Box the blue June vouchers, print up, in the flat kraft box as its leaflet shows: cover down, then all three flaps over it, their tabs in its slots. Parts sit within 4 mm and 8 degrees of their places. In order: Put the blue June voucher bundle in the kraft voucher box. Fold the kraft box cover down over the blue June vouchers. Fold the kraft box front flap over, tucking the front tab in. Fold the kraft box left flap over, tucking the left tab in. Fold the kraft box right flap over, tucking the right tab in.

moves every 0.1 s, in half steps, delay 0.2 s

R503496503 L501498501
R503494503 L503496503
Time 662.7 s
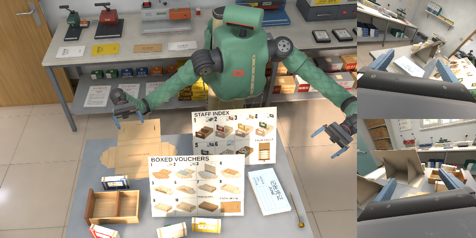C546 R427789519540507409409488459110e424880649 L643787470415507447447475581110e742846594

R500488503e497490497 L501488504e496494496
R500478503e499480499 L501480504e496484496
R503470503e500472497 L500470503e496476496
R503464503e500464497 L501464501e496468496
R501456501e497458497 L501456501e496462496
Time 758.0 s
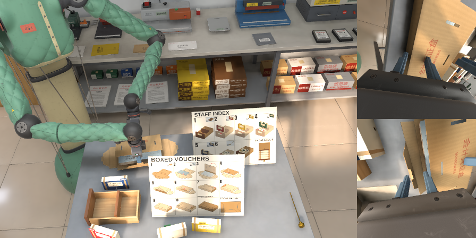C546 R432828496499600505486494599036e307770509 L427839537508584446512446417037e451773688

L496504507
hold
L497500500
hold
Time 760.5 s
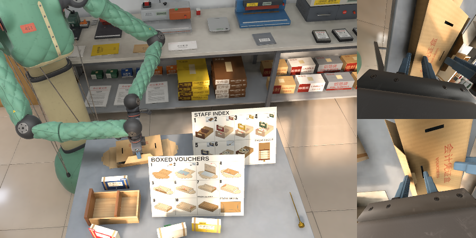C546 R431833509499600505486495599036e304775513 L427840538508584446513446417029e451773689

R496500510
R497500506
hold
hold
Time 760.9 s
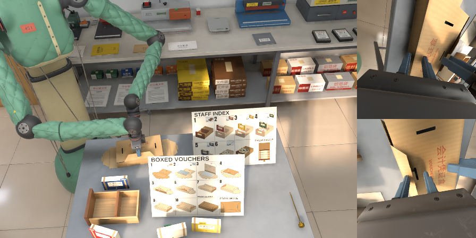C546 R430834512499600505486495599036e304776514 L427840538508584446513446417029e451773688

hold
hold
L499498499
hold
R499500501
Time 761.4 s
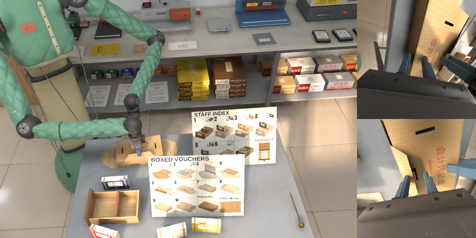C546 R430834513499600505486495599036e304776514 L427840538508584446513446417029e451773688

R497504503
R497506503
R497506503
R497504503
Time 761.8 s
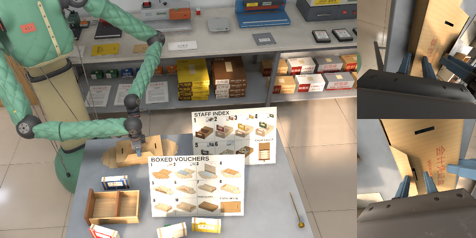C546 R430835513499600505486495599036e304776515 L427840537508584446513446417029e451773688

R497504503
R497504503
R496504504
hold
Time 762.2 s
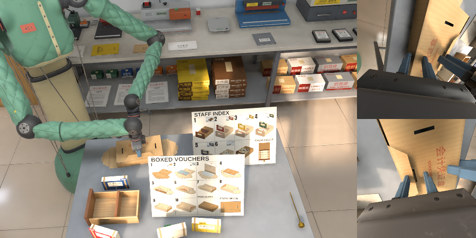C546 R430836513499600505486495599036e304777515 L427840537508584446513446417029e451773688

hold
R497496500
R497490497
R499480482
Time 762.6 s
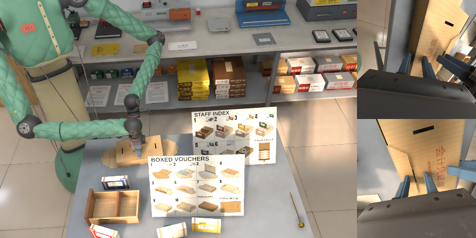C546 R430837514499600505486495599036e304777515 L427840537508584446513446417029e451773688

R502474468
R502478473
R499488490
L497498500
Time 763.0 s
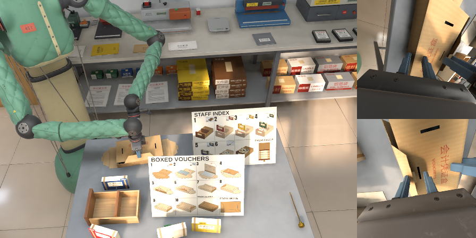C546 R431833509499600505486495599036e304775513 L427840537508584446513446417029e451773688

hold
hold
R496500510
R494504517
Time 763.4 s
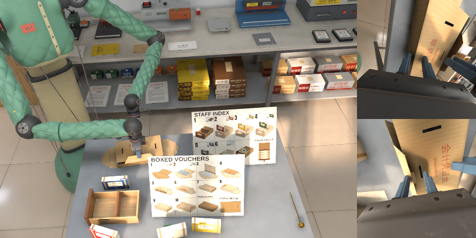C546 R431832509499600505486495599036e304774513 L427840537508584446513446417029e451773688

R495506518
R495506515
R496506513
R496504507
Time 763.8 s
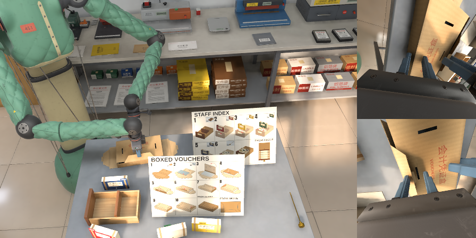C546 R430834511499600505486495599036e304776514 L427840537508584446513446417029e451773688

R496502504
hold
hold
hold
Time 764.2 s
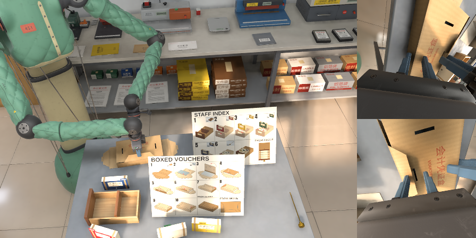C546 R430835513499600505486495599036e304776515 L427840537508584446513446417029e451773688

hold
R497498503
hold
R497500506
R497502506
R499504504
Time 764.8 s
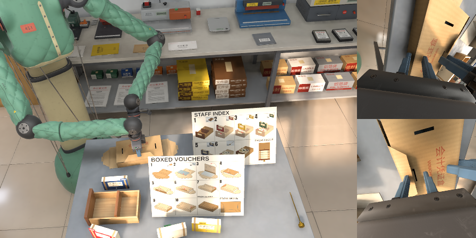C546 R430835513499600505486495599036e303777515 L427840537508584446513446417029e451773688

R497504503
R497504503
R497504503
R497502503
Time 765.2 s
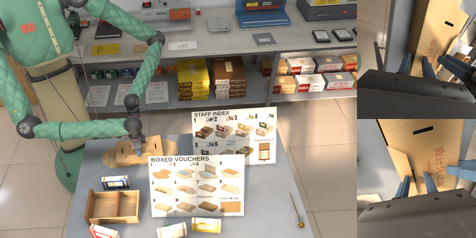C546 R430836514499600505486495599036e304777515 L427840537508584446513446417029e451773688

hold
R497496503
R497490500
R500478483
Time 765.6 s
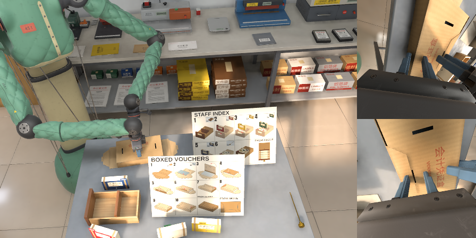C546 R430837514499600505486495599036e303777515 L427840537508584446513446417029e451773688

R502470468
R501478475
R499490490
R497496500
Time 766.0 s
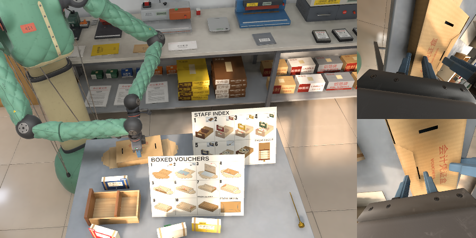C546 R431833510499600505486495599036e304775514 L427840537508584446513446417029e451773688

hold
hold
hold
R497492494 L497482506
R496488490 L497464511500500500507
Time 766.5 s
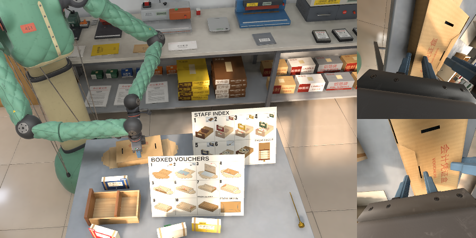C546 R431832509499600505486495599036e304775513 L427840537508584446513446417029e451773688

R483484494 L500456517e518476507
R467482501499498499500 L505456520501502499500
R455488505499488499500 L522468509504514496500
R452494508499474499500 L535482496506526494500
